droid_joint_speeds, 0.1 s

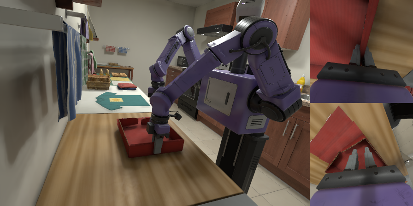R joints 159 17 25 124 -10 -56 -12, 390 -138 102, -7 8 -99, -89 44 9, 23. L joints 141 1 24 106 -12 -47 52, 469 103 25, 0 0 -100, -4 100 0, 13. Torso joints 647. Base. Camera 690 623 393, -33 -90 -30, -94 31 11

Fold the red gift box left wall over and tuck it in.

[-0.01, 0.09, -0.36, -0.16, 0.10, -0.06, 0.14, 0.76, 0.00, 0.00, 0.00, 0.00, 0.00, 0.00, 0.00, 0.93, 0.000, 0.000, 0.000, 0.00]
